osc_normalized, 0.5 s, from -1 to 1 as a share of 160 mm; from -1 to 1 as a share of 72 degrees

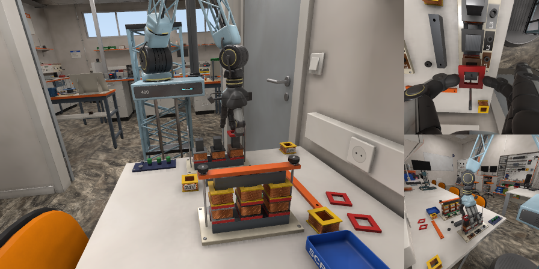R 455 318 149, -1 1 -100, -100 -2 1, 46, tips 0 -36 159, 30 104 173, 0 33 161, -30 94 176. Camera 1231 133 430, -94 7 -34, 9 99 -6

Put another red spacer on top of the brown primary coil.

[0.000, 0.000, -0.161, 0.000, 0.000, 0.000, 0.59, 0.000, 0.000, 0.000, 0.000, 0.000, 0.000, 0.000, 0.000, 0.000, 0.000, 0.000, 0.000]
